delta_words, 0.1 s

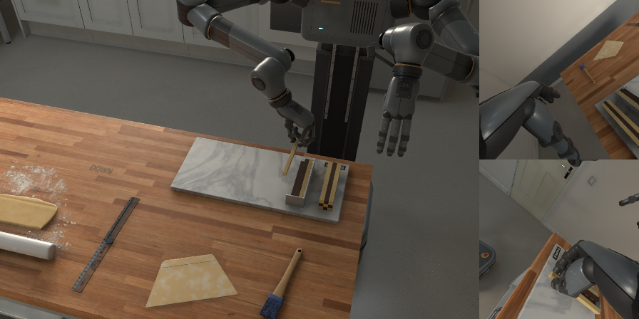R 146 973 1096, -7 100 -4, 94 5 -33, 7, tips 16 36 123, 25 59 124, 6 59 125, -13 41 59. L 337 809 930, 0 100 0, 27 0 96, 96, tips 17 13 122, 29 -106 123, 6 -107 125, -18 -107 121. Base. Camera 1979, -1 69 72, 100 2 0

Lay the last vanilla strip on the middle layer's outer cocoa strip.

R right 12 down 5 near 4 ccw 4 close 7t502505499i500498500m500496498r500500500 L right 0 B500500500
